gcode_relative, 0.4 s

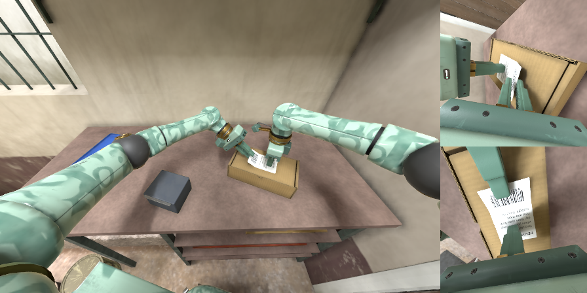R 561 -65 939, 1 0 -100, 99 -15 1, 0. L 575 17 951, -11 -80 -59, 9 59 -80, 10. Base. Head 15 43. Camera 146 22 1379, 70 20 -68, 27 -96 0

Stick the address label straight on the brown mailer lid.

T1 G91 G1 X1.4 Y6.7 Z14.2 A0.0 B0.0 C0.0 S0.1
T2 G91 G1 X9.3 Y59.6 Z20.8 A0.0 B0.0 C0.0 S25.8
